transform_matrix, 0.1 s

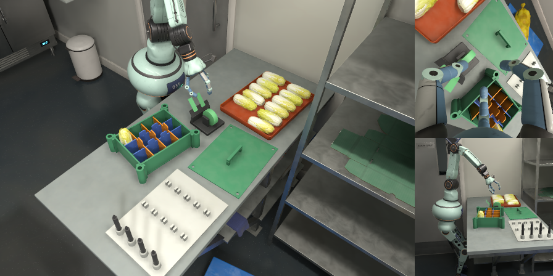R 418 -188 231, 50 -2 -87, 23 -96 16, 66, tips 0 -41 147, 36 21 146, -36 20 147. Base. Camera 1125 -1050 1152, -42 53 -74, 78 63 1
matrix: 0.836 0.233 0.497 0.418 0.282 -0.959 -0.025 -0.188 0.470 0.161 -0.868 0.231; gripper: 0.066; thumb: 0.000 -0.041 0.147; index: 0.036 0.021 0.146; middle: -0.036 0.020 0.147
base: 0.000 0.000 0.000

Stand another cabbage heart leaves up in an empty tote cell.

matrix: 0.805 0.242 0.541 0.445 0.281 -0.960 0.012 -0.146 0.522 0.143 -0.841 0.220; index: 0.036 0.021 0.147; middle: -0.036 0.021 0.147
